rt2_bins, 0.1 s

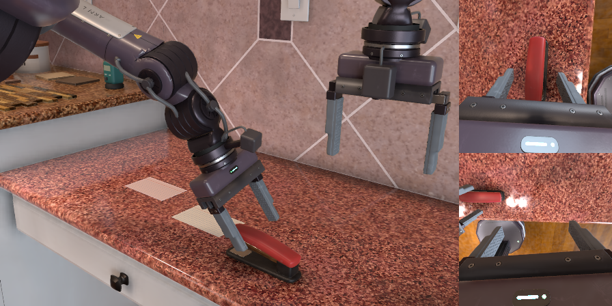R 466 -431 237, 0 0 -100, 0 -100 0, 110. L 493 -241 68, 20 -43 -88, -94 16 -29, 72. Camera -119 -594 429, 79 52 -32, 55 -83 1

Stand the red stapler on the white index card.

0 128 128 128 128 128 128 0 129 125 122 128 128 128 88
